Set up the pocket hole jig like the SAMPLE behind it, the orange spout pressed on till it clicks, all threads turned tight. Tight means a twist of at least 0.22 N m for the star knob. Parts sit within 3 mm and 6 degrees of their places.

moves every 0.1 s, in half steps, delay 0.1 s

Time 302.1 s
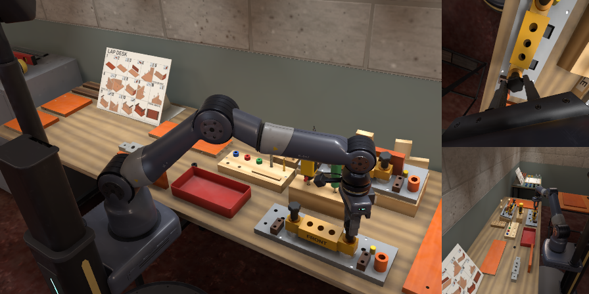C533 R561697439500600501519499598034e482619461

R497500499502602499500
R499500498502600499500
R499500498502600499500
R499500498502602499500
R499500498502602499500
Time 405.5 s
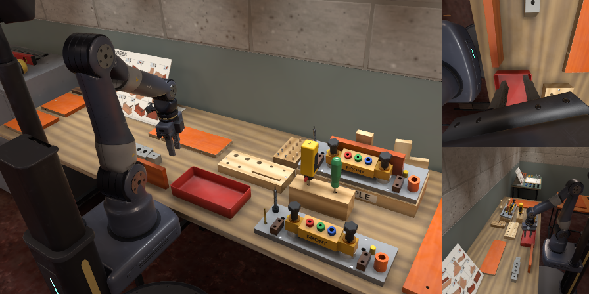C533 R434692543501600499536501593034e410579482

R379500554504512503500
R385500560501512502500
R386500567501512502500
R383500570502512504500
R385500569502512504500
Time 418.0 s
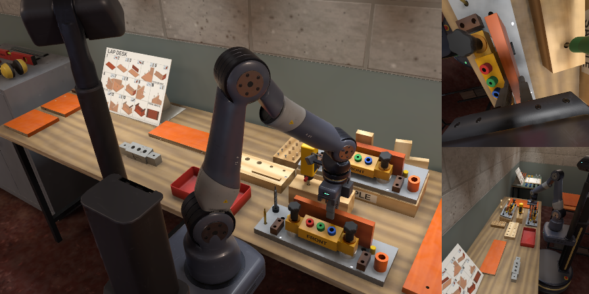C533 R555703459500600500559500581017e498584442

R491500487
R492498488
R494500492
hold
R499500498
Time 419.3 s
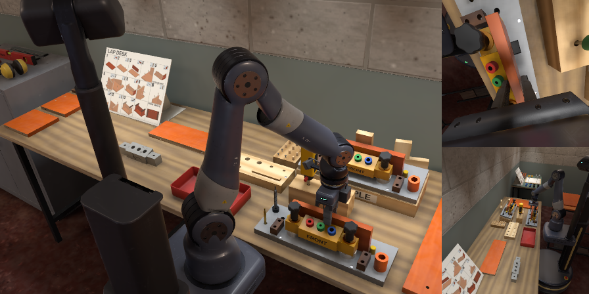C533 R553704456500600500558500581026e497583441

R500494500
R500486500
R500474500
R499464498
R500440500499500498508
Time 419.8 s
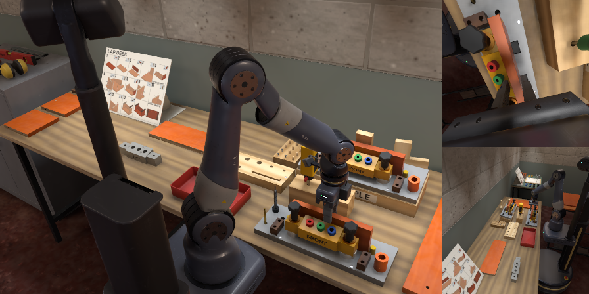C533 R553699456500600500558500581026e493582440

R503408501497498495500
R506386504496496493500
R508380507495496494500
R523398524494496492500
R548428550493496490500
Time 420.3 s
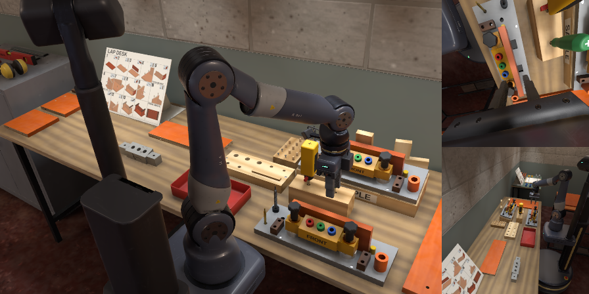C533 R555672458505600497556500583034e477580436

R568462569493494490500
R583486584493494490500
R585498589494494488500
R584500592494494488500
R584500592493492486500
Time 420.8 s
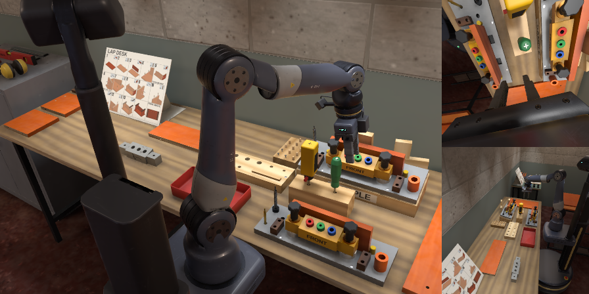C533 R575665478516598490551500586034e496584448

R586500591493492486500
R586500591495492485500
R586500591495492485500
R586498591495494485500
R586498591495494487500
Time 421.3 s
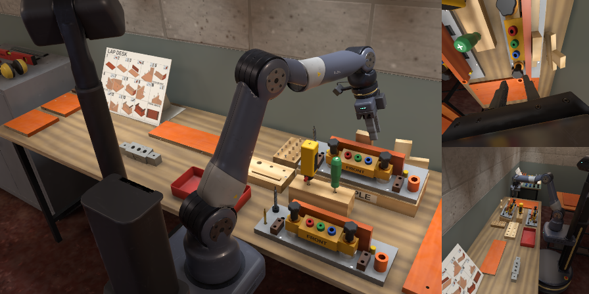C533 R598665503528595485546500589034e515597466

R580500583496494488500
R569500570496494488500
R559498564497496490500
R552524554495496491500
R541568542495496491500
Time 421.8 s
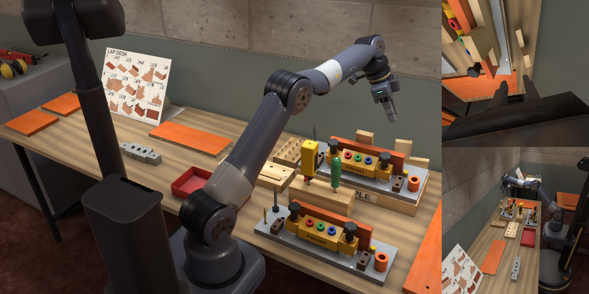C533 R618665524538591482542500591034e531622483

R527586527498496492500
R513574512499496494500
R504554500500498496500
R505534497
R504518496
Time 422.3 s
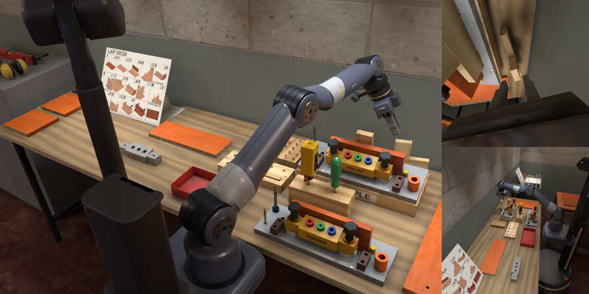C533 R623684529543588481539500592034e533628486

hold
hold
hold
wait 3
R496498497
hold
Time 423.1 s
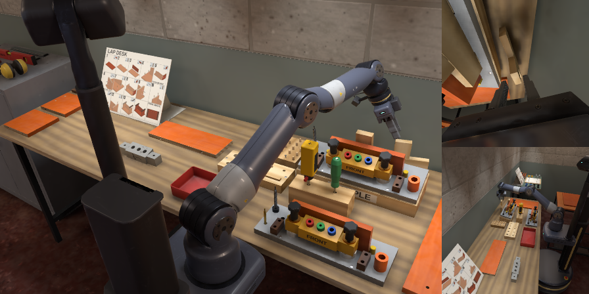C533 R624686528543588482539500592034e533627486

hold
hold
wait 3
R507514496
R514530493
R516536492500498500500
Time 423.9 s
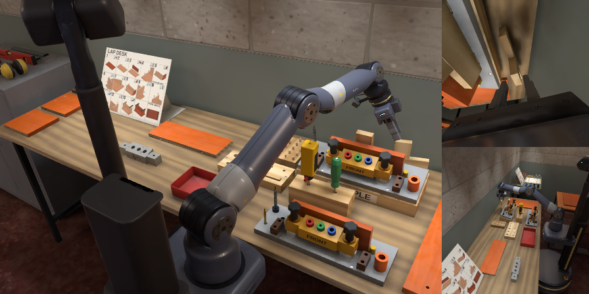C533 R625689528543588482539500592034e534629486

R514532493500498500493
R512524494
R509516495
R504512496
R503508496
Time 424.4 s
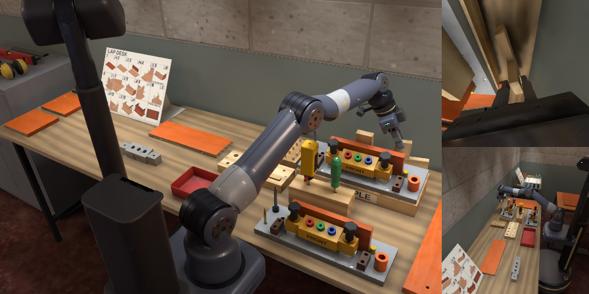C533 R629696526543588482538500592027e536633486

hold
hold
R499498498500500500483
hold
R499498498
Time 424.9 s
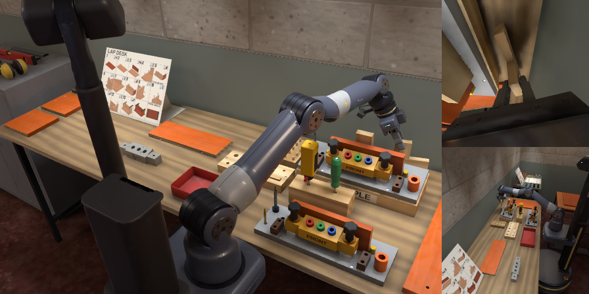C533 R629696526543588482538500592018e537633486

hold
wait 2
R499486498
R499470498
R498438496501502497500
R495408494
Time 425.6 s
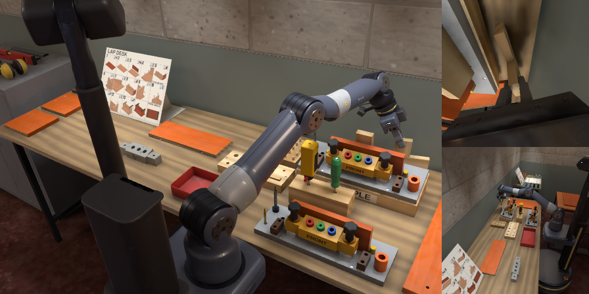C533 R629694526543589482539500592018e536633486

R486386489500502500500
R475380481500504500500
R469380475
R467382470500504500500
R463382467500504500500
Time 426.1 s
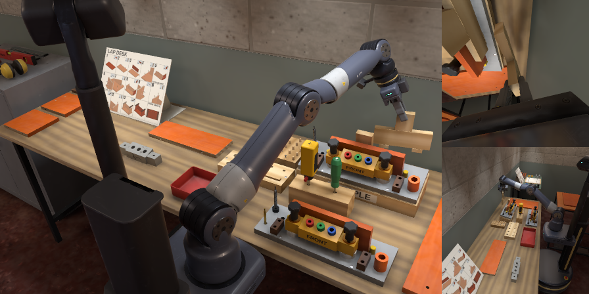C533 R623662522543588481541500591018e531621482

R461384466500504500500
R455390460500506500500
R451402455500506500500
R446436451500506500500
R442472447
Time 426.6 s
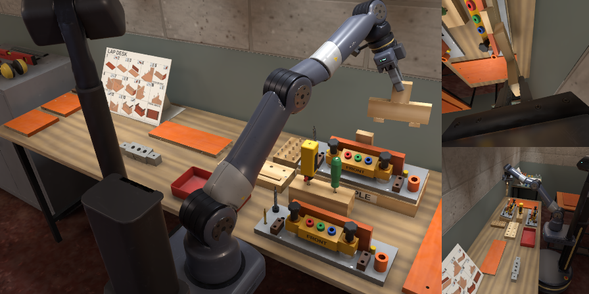C533 R612633512542588479545500589018e521605474

R438490444500504500500
R425494435500506500500
R412498423500506500500
R405498418500506500500
R404498416499506503500
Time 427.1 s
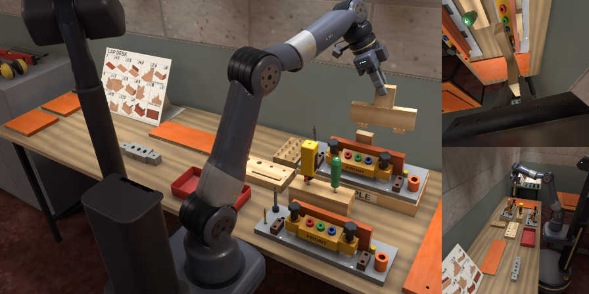C533 R591631494542588477549499587018e497585454

R404500416499506503500
R404502416498506501500
R411520422498506501500
R419544429500506500500
R436576445
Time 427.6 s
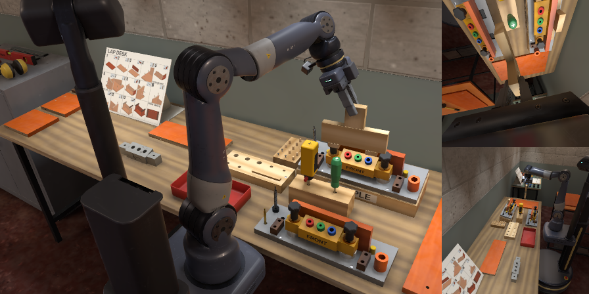C533 R566634473540588475554500584018e472579435

R453602461499504503500
R472616476499506503500
R483620484
R488618490500502500500
R492616493500504500500
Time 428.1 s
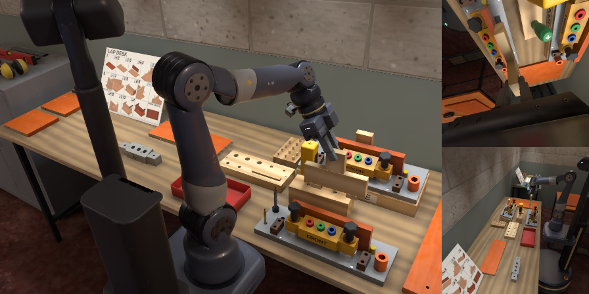C533 R556664465539588473557500582018e471579434

R496598496
R496578497
R497552499501500502500
R500530500
R500512500
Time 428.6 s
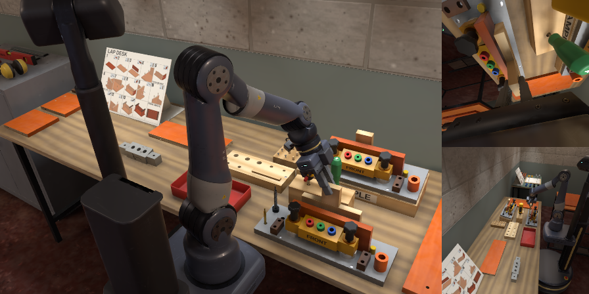C533 R555686464538588473559500581018e480580441

hold
hold
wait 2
R502500499
R503500501
hold
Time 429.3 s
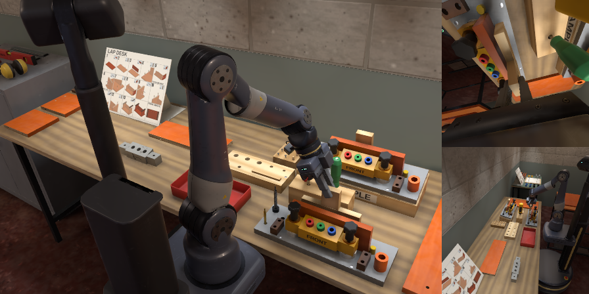C533 R555687464538588473559500581018e481580441

hold
hold
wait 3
R494508492
R490518485501500502500
R492522488
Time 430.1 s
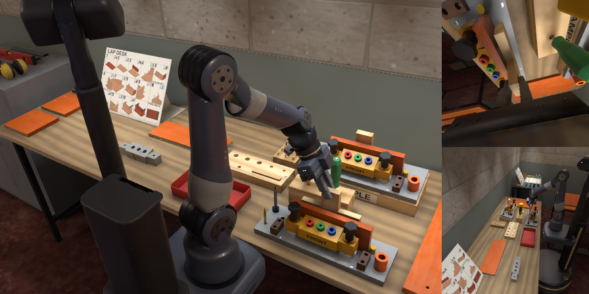C533 R554689463538589473558500581018e481580441

R497522495
R499518498
R500514500
R500510500
R500506500
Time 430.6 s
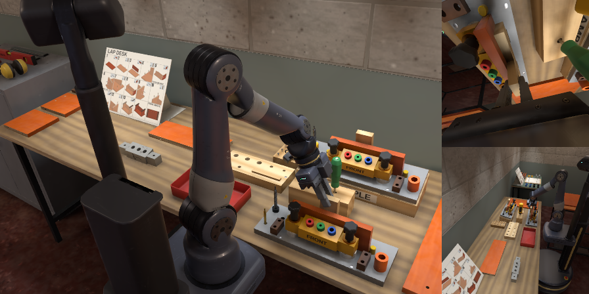C533 R553694462537589473559500581018e484581443

hold
hold
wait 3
R502502499502500499510
R502502499502500499508
hold
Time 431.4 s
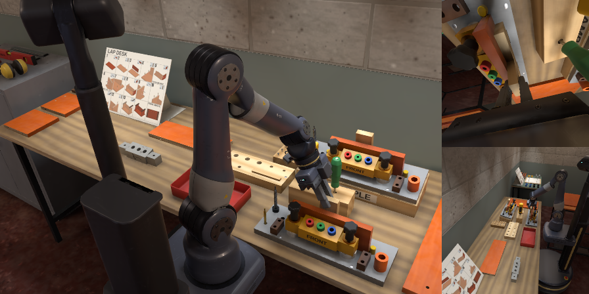C533 R553694462538589473559500581026e484581444

R499500498
R497490499
R496474502
R496452504500500500540
R491430505500500500540
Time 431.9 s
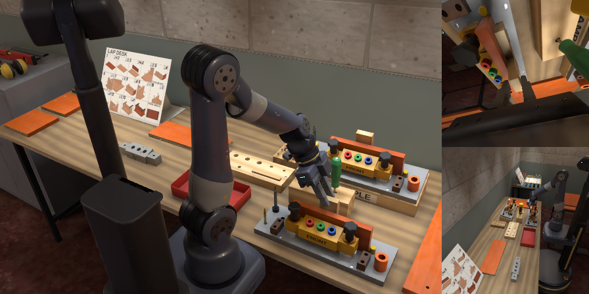C533 R553689463538589473559499581026e480580441

R489418505500500500540
R489418505500500500540
R492430506498500501540
R495448503498500501540
R496468502500500500540
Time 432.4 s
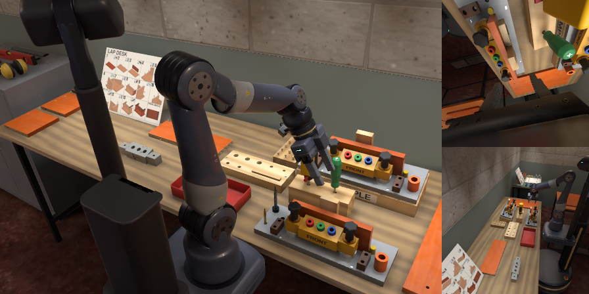C533 R550669464537589473558500581071e469579432

R498480501500500500539
R500488500
hold
hold
R500500500
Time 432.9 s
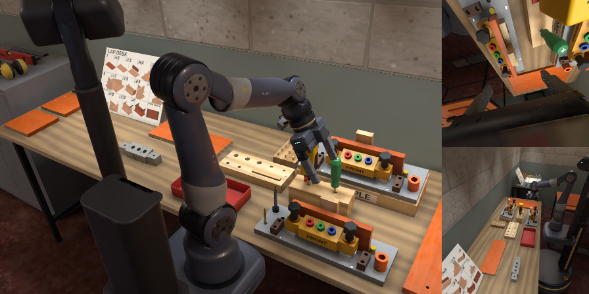C533 R550666464537589473558500581109e468580431

hold
hold
hold
hold
hold
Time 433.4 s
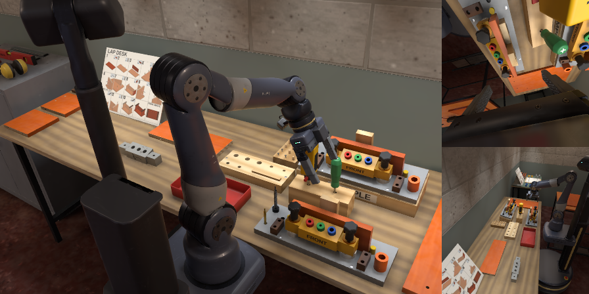C533 R550666464537589473558500581110e468580431

hold
hold
hold
hold
hold
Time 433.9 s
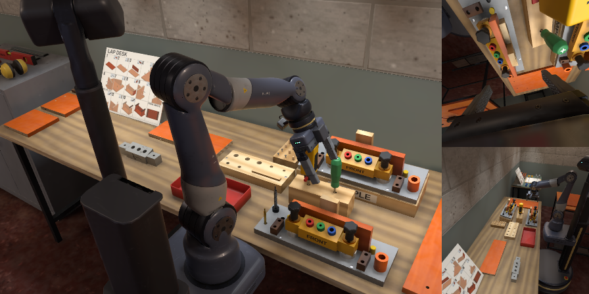C533 R550666464537589473558500581110e468580431

done
